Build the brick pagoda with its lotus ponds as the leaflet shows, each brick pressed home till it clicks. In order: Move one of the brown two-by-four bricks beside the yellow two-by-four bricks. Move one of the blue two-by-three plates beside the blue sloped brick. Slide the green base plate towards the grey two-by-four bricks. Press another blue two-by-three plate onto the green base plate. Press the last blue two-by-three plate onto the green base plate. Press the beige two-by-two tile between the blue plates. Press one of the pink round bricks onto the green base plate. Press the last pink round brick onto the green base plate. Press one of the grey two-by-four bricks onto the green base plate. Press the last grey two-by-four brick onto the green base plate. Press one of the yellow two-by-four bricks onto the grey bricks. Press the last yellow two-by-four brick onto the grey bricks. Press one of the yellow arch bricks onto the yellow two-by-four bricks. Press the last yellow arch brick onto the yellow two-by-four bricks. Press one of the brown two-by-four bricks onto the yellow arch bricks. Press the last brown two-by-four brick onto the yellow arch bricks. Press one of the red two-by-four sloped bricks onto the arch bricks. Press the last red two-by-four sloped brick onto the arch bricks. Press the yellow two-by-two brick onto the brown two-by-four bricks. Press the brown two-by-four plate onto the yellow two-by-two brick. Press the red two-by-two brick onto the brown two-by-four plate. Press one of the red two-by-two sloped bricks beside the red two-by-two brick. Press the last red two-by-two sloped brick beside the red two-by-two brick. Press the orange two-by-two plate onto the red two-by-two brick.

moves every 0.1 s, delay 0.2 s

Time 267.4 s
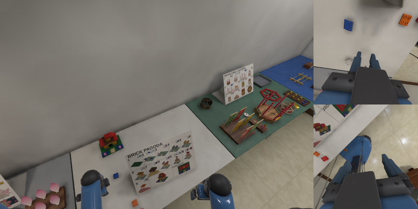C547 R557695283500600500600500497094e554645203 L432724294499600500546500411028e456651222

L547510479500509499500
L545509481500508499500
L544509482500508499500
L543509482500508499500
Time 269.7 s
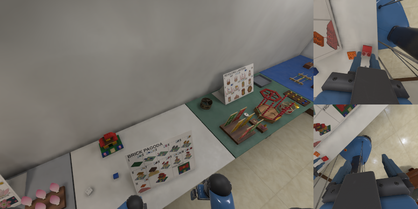C547 R557695283500600500600500497094e554645203 L478737273500600500516500401028e423649223

L499510500
L500506500
hold
L500501500
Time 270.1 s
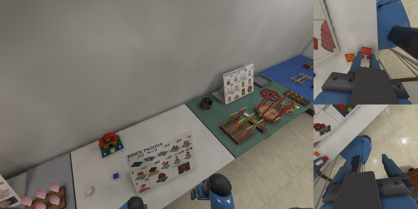C547 R557695283500600500600500497094e554645203 L478741272500600500515500401028e424649224

hold
L500501500500500500472
hold
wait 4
L500500500
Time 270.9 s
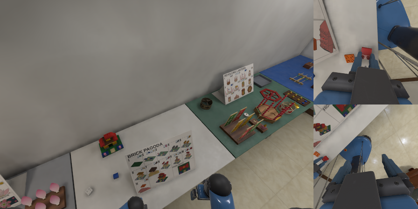C547 R557695283500600500600500497094e554645203 L478741272500600500515500401024e424649224

L499493501500499500500
L496484504500495500500
L484476514500483500500
L471473524500471500500
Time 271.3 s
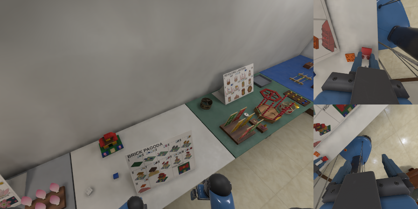C547 R557695283500600500600500497094e554645203 L478739273500600500517500401024e424649224

L464478530500464500500
L461485533500460501500
L460488535500458501500
L459487536500458501500
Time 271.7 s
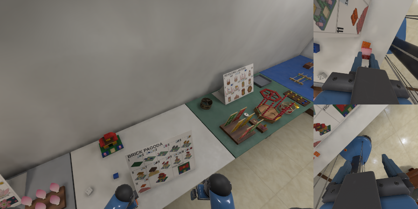C547 R557695283500600500600500497094e554645203 L465729284501600500559499419024e432648215

L459487536500457501500
L459488537500457501500
L461488539500457501500
L463487541500457501500
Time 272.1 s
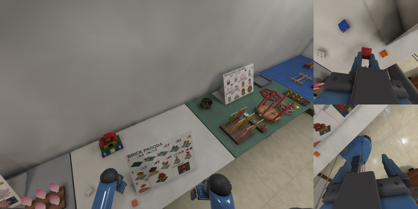C547 R557695283500600500600500497094e554645203 L448724299501600500596499472024e447651219

L465486543500457501500
L468486544500457500500
L471487545500458500500
L473487546500458500500
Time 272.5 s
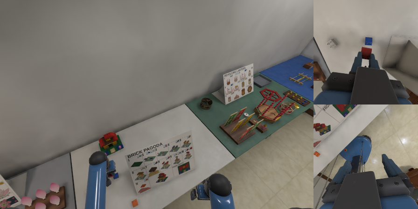C547 R557695283500600500600500497094e554645203 L432718318500600500593500537024e449655237

L475487547500458500500
L477487549500457500500
L479486549500457500500
L479486549500457501500
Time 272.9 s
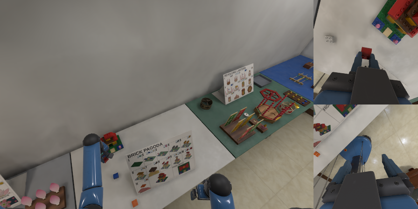C547 R557695283500600500600500497094e554645203 L420712338501600500552500586024e444654259

L480487549500458501500
L481488548501459500500
L483493542501464500500
L486499534500471500500
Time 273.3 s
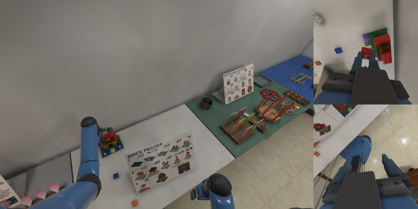C547 R557695283500600500600500497094e554645203 L411707360500600499489501599024e436646282

L491506521501481500500
L496509510501491500500
L499507502500497500500
hold
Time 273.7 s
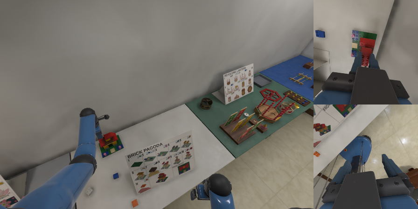C547 R557695283500600500600500497094e554645203 L406708373500600500452500588024e430636298

hold
hold
hold
hold
hold
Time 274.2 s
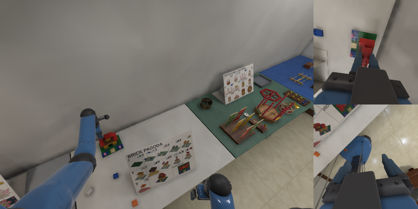C547 R557695283500600500600500497094e554645203 L406709374500600500451500587024e430635299

L500500499
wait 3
L502504501
L503508502
L503509502
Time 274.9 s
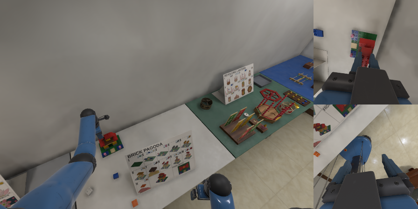C547 R557695283500600500600500497094e554645203 L406709373500600500451500587024e430635299

L502508502
L501506501
L500504500
L500503500
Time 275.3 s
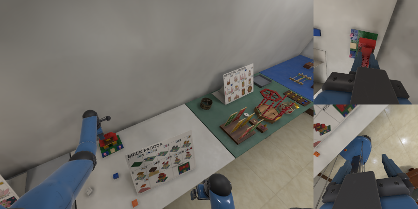C547 R557695283500600500600500497094e554645203 L407713374500600500451501587024e430634301

hold
hold
L500502500500500500500
hold
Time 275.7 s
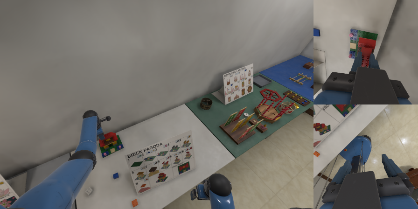C547 R557695283500600500600500497094e554645204 L407713375500600500451500587024e430633302

hold
L500500499
L500498500
L499497500
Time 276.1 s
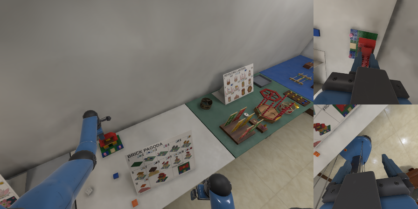C547 R557695283500600500600500497094e554645203 L407713375500600500451500587024e430633301

L499498501
L500502500
L500504500
hold
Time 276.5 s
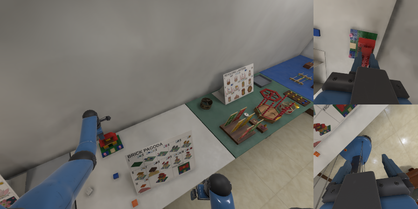C547 R557695283500600500600500497094e554645203 L407713375500600500451500587024e430634301

L500501500
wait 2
L500504500
L500507500
L500506500
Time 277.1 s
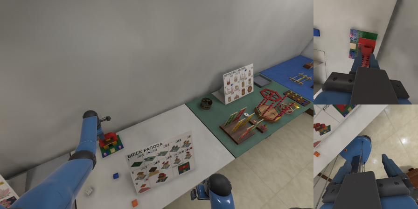C547 R557695283500600500600500497094e554645203 L406714375500600500452500587024e430633301

hold
L500502500
L500500500
hold
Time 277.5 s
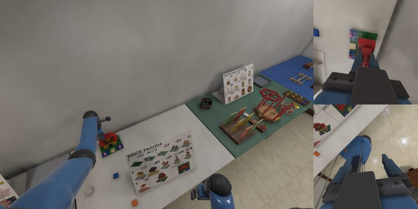C547 R557695283500600500600500497094e553645204 L406714375500600500451500587024e429633303

L500499500
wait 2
L500499500500501500510
L500499500500501500504
hold
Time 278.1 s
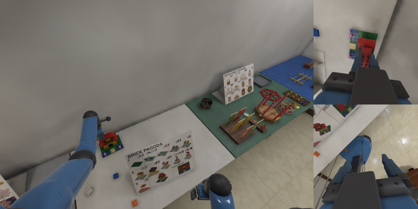C547 R557695283500600500600500497094e554645203 L407714374500600500451500587024e430633301

hold
hold
L500500499
L500496499
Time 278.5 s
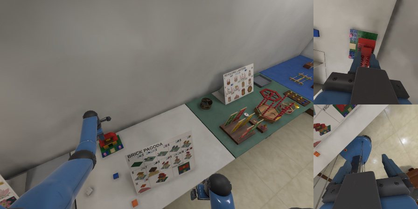C547 R557695283500600500600500497094e554645203 L407714375500600500452500588028e430633301

L501488498
L507483491
L517482477
L526486463
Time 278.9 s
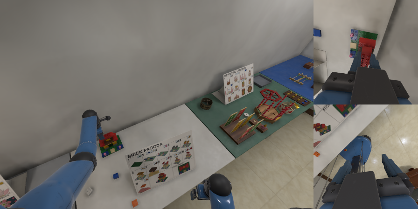C547 R557695283500600500600500497094e554645203 L407711374500600500452500588028e430634300

L532493453
L536499448500501500500
L537502446
L537502447
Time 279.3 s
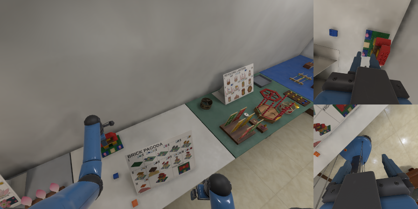C547 R557695283500600500600500497094e554645203 L419706357500600500452499588028e438646282

L537502447499501500500
L537502447
L538501447
L538501447
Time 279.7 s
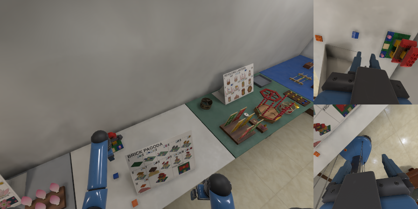C547 R557695283500600500600500497094e554645203 L435706333499600500454499589028e446654257

L537502447500501499500
L536503447
L537505447499501499500
L536511449
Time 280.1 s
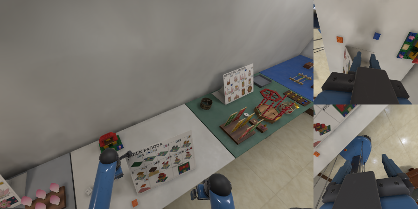C547 R557695283500600500600500497094e554645203 L451707310499600501454499589028e447654233

L534520452
L528532460
L517545475
L508550488
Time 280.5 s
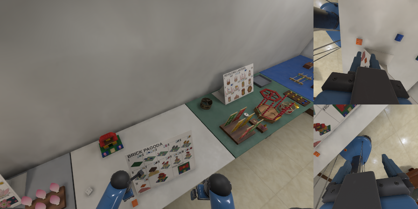C547 R557695283500600500600500497094e554645203 L466713289499600500455500589028e436649216

L504547496
L501537499
L500523499
L500512500
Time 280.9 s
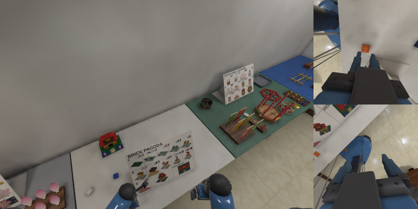C547 R557695283500600500600500497094e554645203 L470734284500600500455500589028e432649217

L500505500
hold
hold
L500506499500501500500
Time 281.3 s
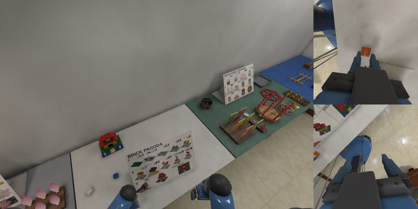C547 R557695283500600500600500497094e554645203 L469739284500600500455500589028e433650219

L500513499500502500500
L500514499
L500512500
L500507500
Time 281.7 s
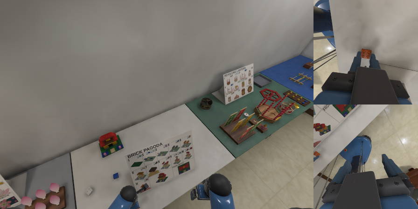C547 R557695283500600500600500497094e554645203 L469743283500600500457500590028e433650220

hold
hold
L500501500500500500472
hold
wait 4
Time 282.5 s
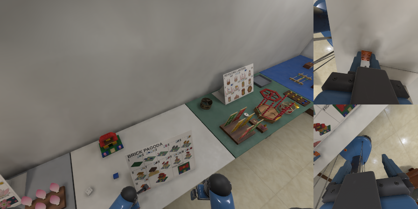C547 R557695283500600500600500497094e554645203 L469745283500600500457500590028e434651221

hold
hold
L499497500
L499488500
L500472500
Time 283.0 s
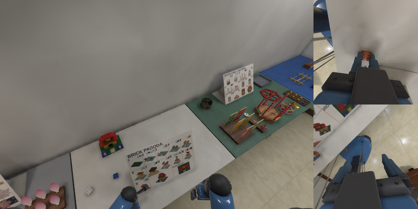C547 R557695283500600500600500497094e554645203 L469745283500600500457500590024e434651221

L501454500
L500443500
L499438501
L493443511
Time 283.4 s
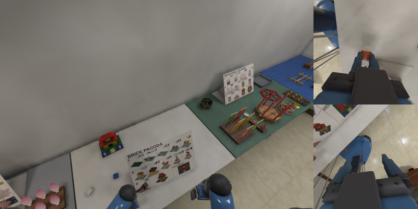C547 R557695283500600500600500497094e554645203 L469733283500600500457500590024e432649217

L483454527
L475468541499499501500
L469482551500499501500
L466492556500499501500
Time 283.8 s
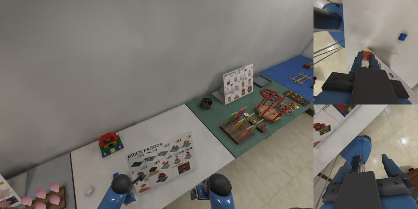C547 R557695283500600500600500497094e554645204 L466708289501600500457500590024e435649215

L465498558
L465500558500499501500
L464501557
L464501556501499500500
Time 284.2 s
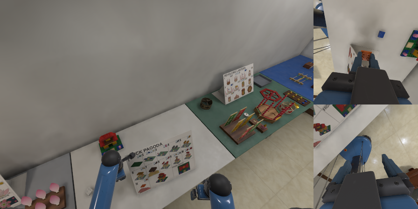C547 R557695283500600500600500497094e554645203 L452704312500600500455501589024e447654233

L465501557
L466501557501499501500
L465501558
L465501557500499500500
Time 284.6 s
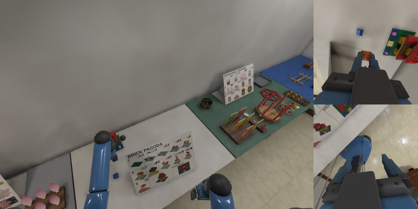C547 R557695283500600500600500497094e554645203 L437704337501600500454501589024e446654259

L465501557500498500500
L468501552
L473501544
L480502532
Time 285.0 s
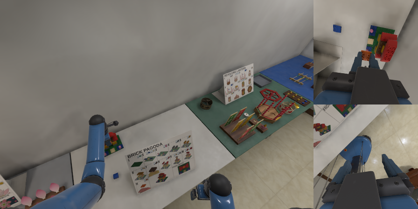C547 R557695283500600500600500497094e554645203 L422705362501600499452501588024e439645285

L488504520
L494504510
hold
hold
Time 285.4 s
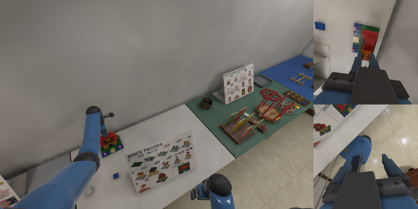C547 R557695283500600500600500497094e554645203 L413707377500600499452501588024e433634301

hold
L500507500
L500514500
L500512500
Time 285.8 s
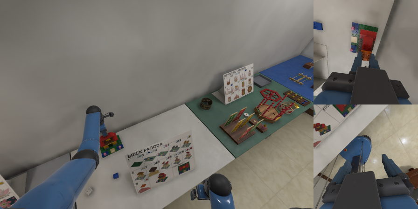C547 R557695283500600500600500497094e554645203 L412707378500600500452500588024e432633302

L500508500
L500509500
L501513500
L500513500
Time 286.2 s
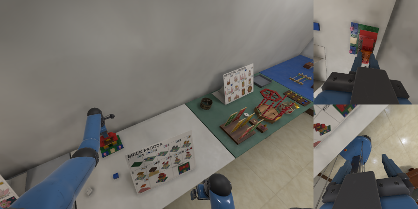C547 R557695283500600500600500497094e554645203 L412712378500600500452501588024e432632303

L500511500
L500506500500500500500
L500501499
L500500499
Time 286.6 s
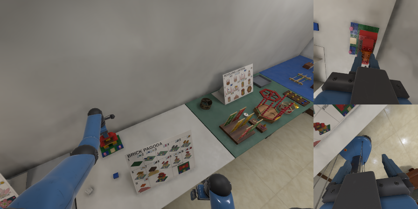C547 R557695283500600501600500497094e553645205 L412713379500600500452500588024e431630307

L501499500
hold
hold
L500499500
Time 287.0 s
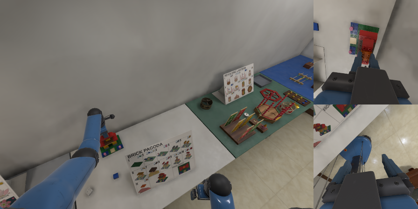C547 R557695283500600500600500497094e554645203 L413713378500600500452500588024e432632303

hold
L499499500500500500510
L500499500500500500504
hold
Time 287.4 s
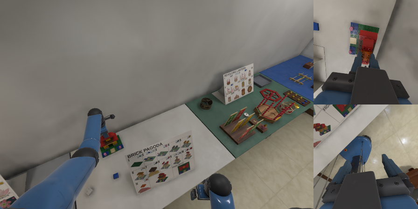C547 R557695283500600500600500497094e554645203 L413713378500600500452500588024e432632303

hold
L500500499
hold
L499497499
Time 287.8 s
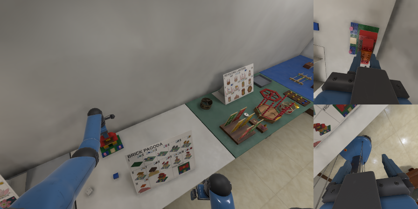C547 R557695283500600500600500497094e554645203 L413712378500600500452500588028e432632304

L499490499
L493489492
L482495481
L471503470
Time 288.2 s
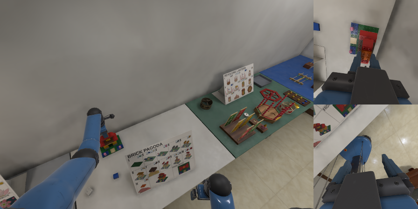C547 R557695283500600500600500497094e554645203 L412711377500600500452500588028e432633302

L462508463
L459510459
L459511459
L463510463
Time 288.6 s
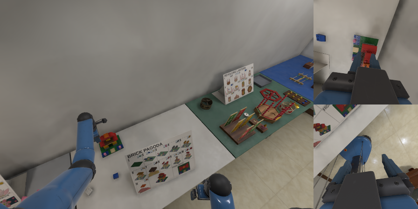C547 R557695283500600500600500497094e554645203 L400711366500600500452500588028e429639292

L469508469
L478506477
L486504486
L493502493
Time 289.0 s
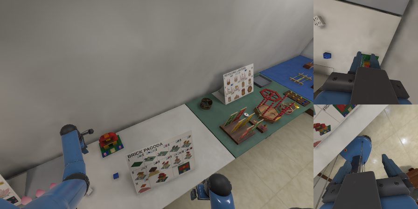C547 R557695283500600500600500497094e554645203 L384715350500600500452500588028e425644282

L497501497
hold
hold
hold
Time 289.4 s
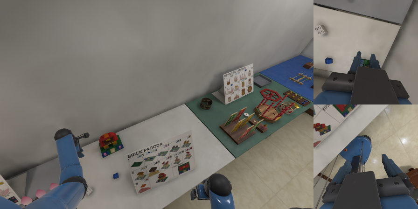C547 R557695283500600500600500497094e554645203 L380716345500600500452500588028e424644280

hold
hold
hold
hold
